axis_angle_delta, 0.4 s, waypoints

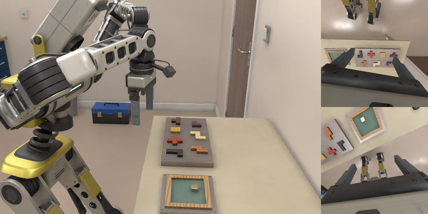R 390 -104 273, 0 0 -100, 0 -100 0, 110. L 280 195 303, 0 0 -100, 0 100 0, 110. Base. Camera 657 -877 620, -25 89 -37, 96 27 0

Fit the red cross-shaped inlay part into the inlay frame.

right position: 0.0 0.0 0.0
left position: 0.0 0.0 0.0
base: 3.5 -0.3 -10.1
